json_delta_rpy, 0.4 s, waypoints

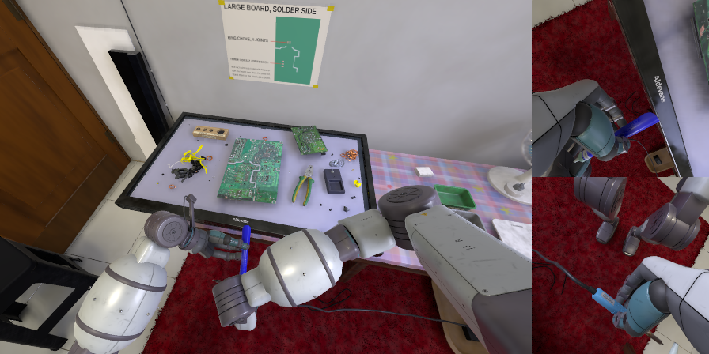R 361 43 523, 64 -10 -76, -75 11 -65, 13, tips 19 42 153, 29 75 154, 6 76 155. L 474 79 635, -4 -95 -32, -1 -32 95, 18, tips 21 -38 153, 30 -77 155, 6 -77 155. Base. Head 0 52. Camera 231 0 1315, 62 0 -78, 0 -100 0

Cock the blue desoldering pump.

{"right": {"position": {"x": 22.1, "y": -1.1, "z": 0.1}, "rotation": {"roll": 0.3, "pitch": 0.1, "yaw": 0.2}, "grip": 0.00, "thumb": {"thumb_x": 3.1, "thumb_y": 29.0, "thumb_z": -11.0}, "index": {"index_x": 0.1, "index_y": -19.2, "index_z": -7.1}, "middle": {"middle_x": 0.2, "middle_y": -9.6, "middle_z": -4.0}}, "left": {"position": {"x": -0.4, "y": -3.9, "z": -15.3}, "rotation": {"roll": 0.1, "pitch": 0.0, "yaw": 0.1}, "grip": 0.03, "thumb": {"thumb_x": 1.0, "thumb_y": -12.0, "thumb_z": -3.2}, "index": {"index_x": -0.4, "index_y": 7.1, "index_z": -2.0}, "middle": {"middle_x": 0.2, "middle_y": 4.3, "middle_z": -1.6}}}
